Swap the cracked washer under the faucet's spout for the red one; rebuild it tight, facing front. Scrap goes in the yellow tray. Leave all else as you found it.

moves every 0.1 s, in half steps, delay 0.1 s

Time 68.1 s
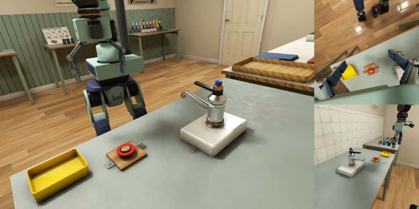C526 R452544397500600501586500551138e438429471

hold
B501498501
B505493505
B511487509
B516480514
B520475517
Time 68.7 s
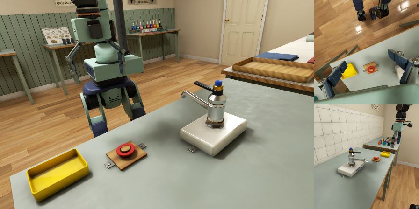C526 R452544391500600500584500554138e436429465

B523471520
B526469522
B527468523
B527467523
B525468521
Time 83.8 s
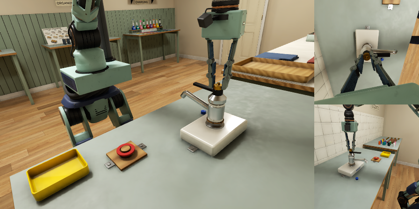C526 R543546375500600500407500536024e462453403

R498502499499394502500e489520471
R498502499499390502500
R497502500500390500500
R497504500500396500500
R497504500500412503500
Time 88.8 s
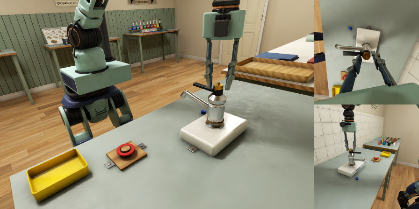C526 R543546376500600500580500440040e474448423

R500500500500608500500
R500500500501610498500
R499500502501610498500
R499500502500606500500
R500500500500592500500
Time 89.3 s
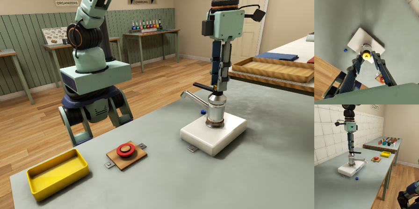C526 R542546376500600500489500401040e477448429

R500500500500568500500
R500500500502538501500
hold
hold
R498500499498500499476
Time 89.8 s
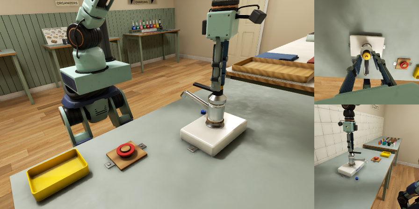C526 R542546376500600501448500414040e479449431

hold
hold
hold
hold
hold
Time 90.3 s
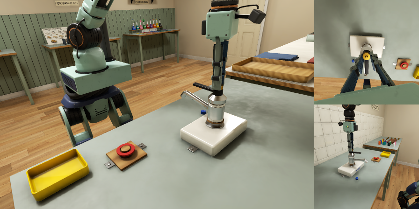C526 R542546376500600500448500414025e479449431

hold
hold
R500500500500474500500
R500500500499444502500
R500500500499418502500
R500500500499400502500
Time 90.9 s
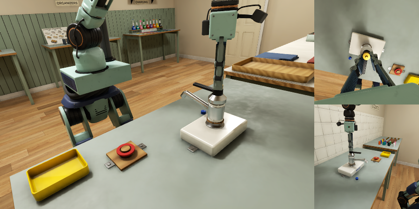C526 R542546376500600500484500401024e477448429

R500500500500392500500
R500500500500392500500
R500500500500390500500
R502500501498390499500e482500474
R502500501498390499500
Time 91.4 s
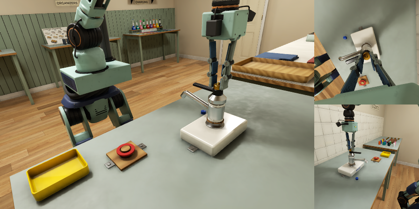C526 R542546376500600500577500436024e473448423

R502500501500390500500
R500500500500390500500
R500500500500392500500
R500500500500392500500
R500500500500390500500
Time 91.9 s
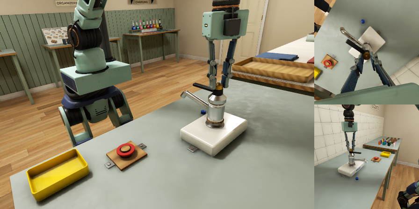C526 R543546376500600500594500534024e470449417

R500500500500390500500
R500500500500390500500
R500500500498392499500
R500500500498390499500
R500500500499392502500
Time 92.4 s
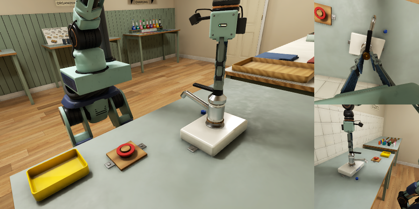C526 R543546376500600500517500599024e466450412

R498500499499392502500
R498500499500390500500e484508472
R498500499500390500500
R498500499498390499500
R498500499498392499500
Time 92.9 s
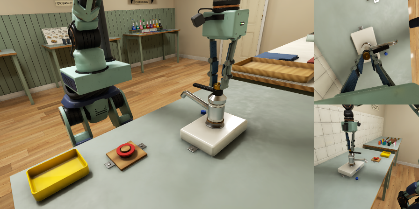C526 R543545376500600500423500564024e463452405

R500500500500392500500
R500500500500390500500
R500500500498390499500
R500500500498392499500
R500500500500390500500e489520471
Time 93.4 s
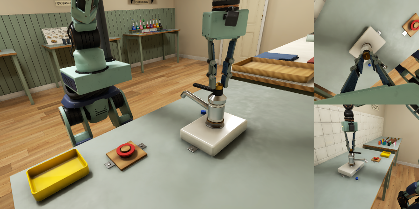C526 R543545376500600500406500466024e460455399

R502500501500396500500
R502500501500410500500
R502500501500430500515
R502500501500460500500
R502500501500488500500
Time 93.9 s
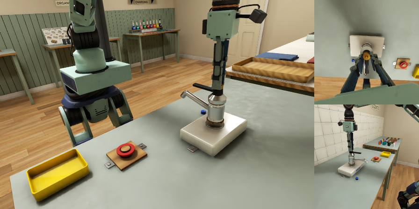C526 R543545376500600500452500412030e458459394

hold
hold
hold
R500500500500526500500
R500500500500556500500
R500500500500582500500
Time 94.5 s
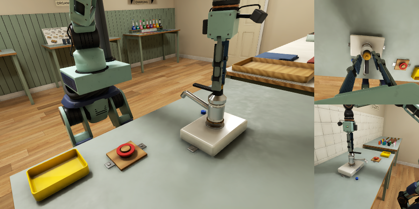C526 R543545376500600500441500419040e459458396

R501500498500600500500
R501500498500608500500
R500500500500608500500
R500500500500608500500e507488518
R500500500500610500500
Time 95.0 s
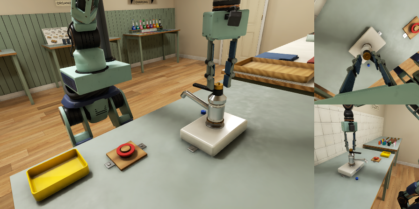C526 R543545376500600500400500502040e462454402

R498500499500610500500
R500498500500608500500
R500500500500608500500
R501500498500608500500
R500500500500610500500
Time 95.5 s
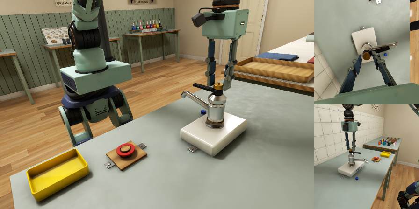C526 R543545376500600500452500587040e465451408

R500500500500610500500
R500500500500608500500
R501500498500608500500
R500500497500608500500
R498500499501610498500
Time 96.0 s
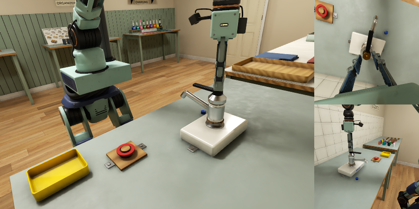C526 R543546375500600500552500586040e469449415

R499500502501610498500
R499498502500610500500
R500500500500608500500
R500500500500608500500e509500515
R500500500500608500500
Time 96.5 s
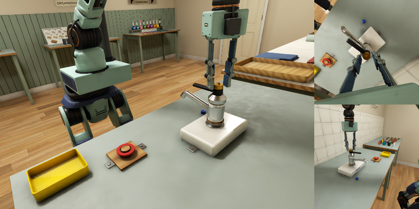C526 R543546376500600500600500498040e471448420

R499500502500610500500
R499500502501608498500
R500500500501608498500
R500500500502608501500
R499500502502608501500
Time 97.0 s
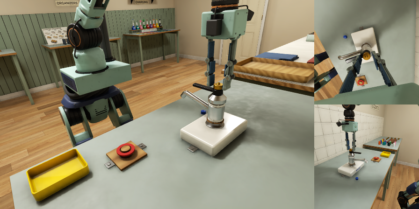C526 R542545376500600500549500413040e475448426

R499502502500610500500
R499500502500606500500
R500500500500590500500
R501500498500568500500
R500500500500538500500
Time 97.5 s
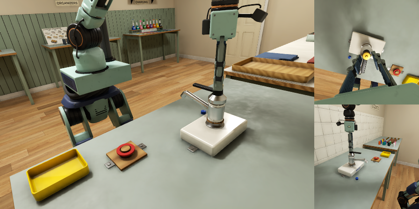C526 R542546376500600500458500409040e478449431

hold
hold
R498500499500500500476
hold
R500500500
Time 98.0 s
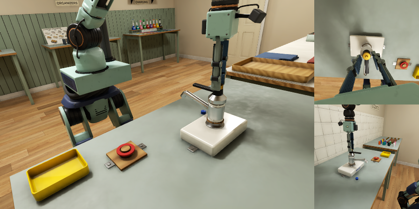C526 R542546376500600500448500415033e478449431

hold
hold
hold
hold
hold
R500500500500474500500
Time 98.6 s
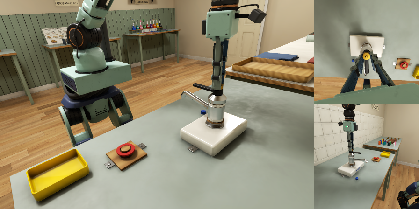C526 R542546376500600500448500414024e479449431

R500500500500444500500
R500500500500418500500
R501500498500400500500
R501500498498392499500
R502500501498390499500
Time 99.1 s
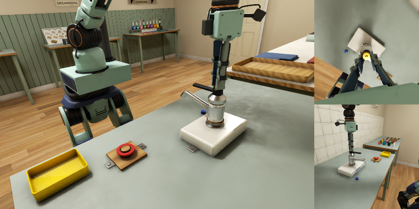C526 R542546376500600500525500403024e476448427

R502500501499392502500
R502500501499392502500
R502500501500392500500
R502500501500390500500e482500474
R502500501500390500500
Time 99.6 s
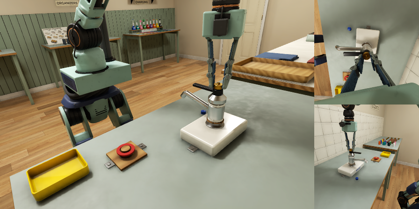C526 R543545375499600500596500472024e472448421

R502500501501390498500
R502500501500390500500
R500500500500392500500
R500500500500392500500
R500500500500390500500
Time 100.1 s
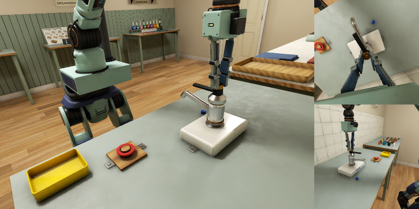C526 R543545376500600500572500569024e469449415

R500500500500390500500
R499500502500390500500
R497500500500390500500
R497500500499390502500
R498500499499392502500
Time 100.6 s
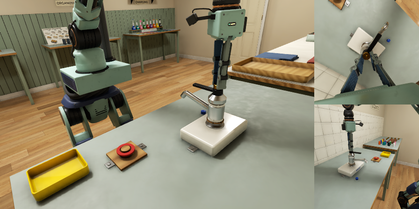C526 R543545376500600500476500597024e465450410

R498500499500392500500e485510473
R498500499500390500500
R498500499500390500500
R498500499498390499500
R498500499498392499500
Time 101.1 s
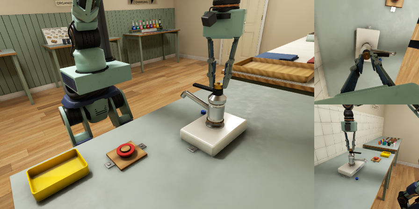C526 R543545376500600500404500528024e462453403

R498500499500390500500
R500500500500392500500
R500500500498392499500e488518473
R500500500498394499500
R500500500500410500500
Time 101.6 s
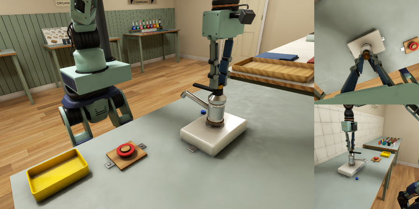C526 R543545376500600500427500432024e459457396

R502500501500430500515
R502500501500462500500
R502500501500488500500
hold
hold
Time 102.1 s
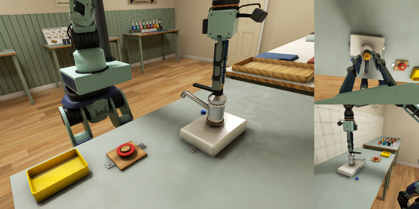C526 R543545376500600500453500412040e458459395

hold
R500500500500526500500
R500500500500556500500
R500500500500582500500
R500500500500600500500
R500500500500608500500
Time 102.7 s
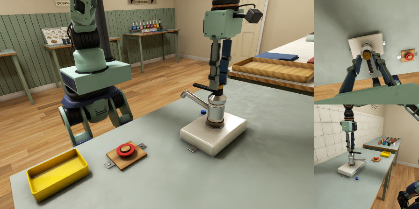C526 R543545376500600500418500443040e460456399

R501500498500610500500
R501500498501608498500e507488518
R500500500501610498500
R498500499500610500500
R500498500500610500500
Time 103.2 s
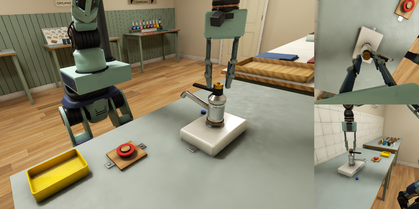C526 R543545376500600500410500543040e462452405

R501500498500610500500
R501500498500608500500
R500500500500610500500
R500500500500608500500
R500500500501608498500
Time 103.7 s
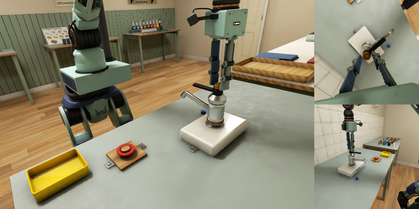C526 R543545376500600500492500600040e466450411

R500500500501608498500
R498500499502610501500
R500498500502608501500e510498513
R500500500500610500500
R498500499500608500500
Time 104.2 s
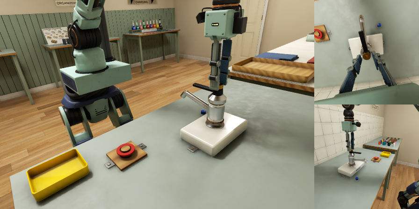C526 R543545376500600500582500557040e469448416

R500500500500610500500
R500500500500608500500
R499500502501608498500
R499500502501610498500
R499500502500610500500
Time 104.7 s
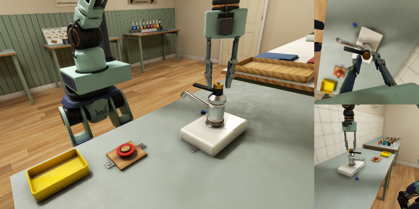C526 R542545376500600500591500458040e473448422

R500500503500610500500
R500500503500610500500
R500500500500610500500
R500502500502610501500
R499502502503606500500
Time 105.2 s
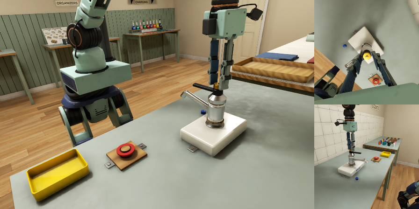C526 R542545376500600500508500400040e477448428

R500500500500590500500
R500498500500568500500
R500500500500538500500
hold
hold
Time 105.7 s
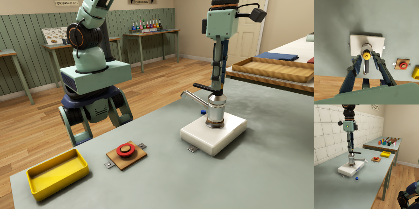C526 R542545376500600500448500415040e479449431

R500500500500500500476
hold
hold
hold
hold
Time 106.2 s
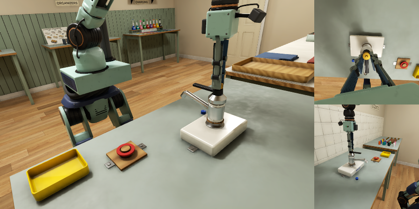C526 R542545376500600500448500415025e479449431

hold
hold
hold
R500500500500474500500
R500500500500444500500
R500500500498420499500
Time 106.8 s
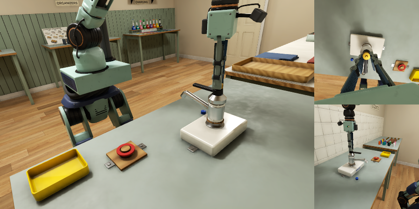C526 R542545376500600500466500406024e478448430

R500498500498404499500
R502498501500396500500
R502498501499396502500e483498477
R502498501498394499500
R502498501500396500500
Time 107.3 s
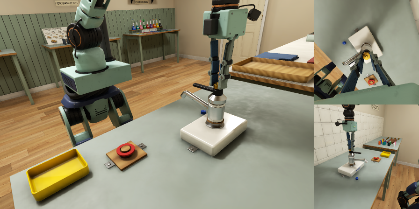C526 R542545376500600500558500419024e474448424

R502498501500396500500
R502496501500394500500
R502496501500394500500
R502496501500394500500
R502496501500396500500
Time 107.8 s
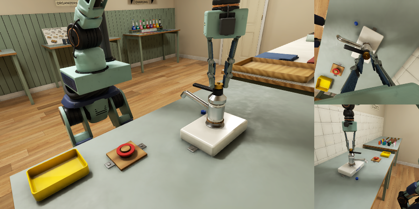C526 R543545375500600500600500505024e471448419

R502496501500394500500
R500496500500396500500
R500494500500394500500
R500494500500396500500
R499494502500394500500
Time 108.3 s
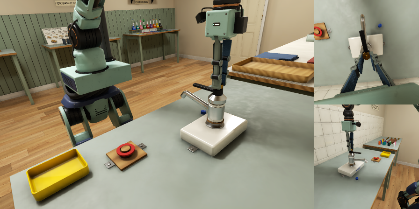C526 R543545376500600500548500588024e468449414

R499494502498396499500
R497494500498396499500
R497494500499396502500e485508476
R497492500499396502500
R497492500500396500500
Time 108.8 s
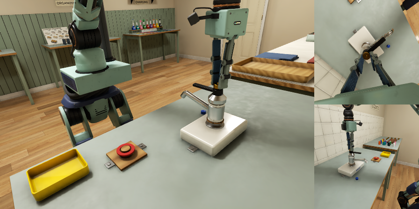C526 R543545376500600500452500588024e464451408

R498492499500396500500
R498492499498396499500
R498492499498394499500
R498492499500394500500
R498492499500396500500
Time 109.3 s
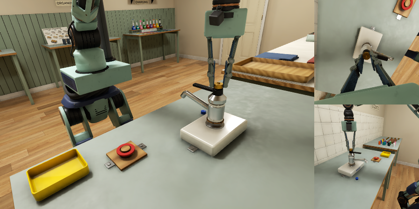C526 R543545376500600500400500508024e461454402

R498492499498394499500
R500490500498394499500
R500490500500392500500e489520474
R500490500500398500500e489520474
R500490500498414499500
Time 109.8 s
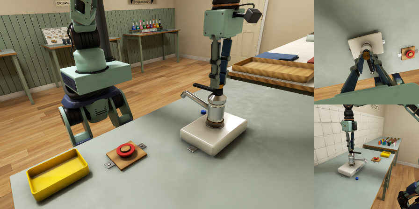C526 R543545376499600500440500420024e458458395

R502490501500434497500
R502490501501464498500
R502498501500488500500
hold
hold
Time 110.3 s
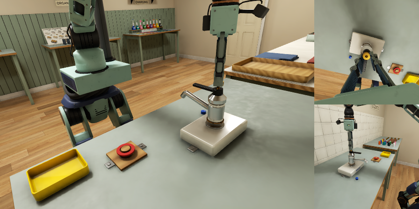C526 R543543376500600500468500405024e458459394

R500488500500506500500
R499472502500516500500
R496458502501542498500
R488454503501572498500
R468460506500590500500
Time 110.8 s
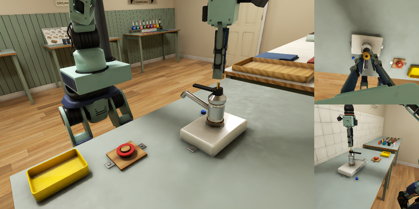C526 R542535376501600500440501420024e456455398

R448474508500600503500
R434490510502600501500
R429502511502602501500
R431510510500602500500
R440514509500602500500
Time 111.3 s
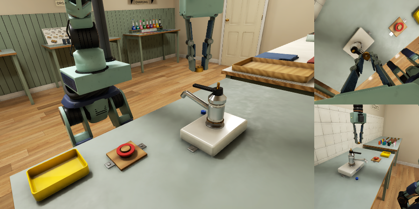C526 R525533379501600500400501503024e445440410

R444522507502602501500
R450528507502602501500
R458534506502602501500e489486524
R462540506500604500500
R469546504500600500500
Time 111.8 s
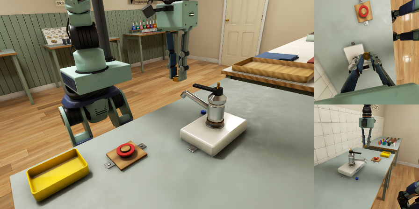C526 R511541381500600500448500586024e441434419

R476550505500600500500
R483558502500602500500
R487564500500604500500
R493570500500602500500
R497572500500596500500
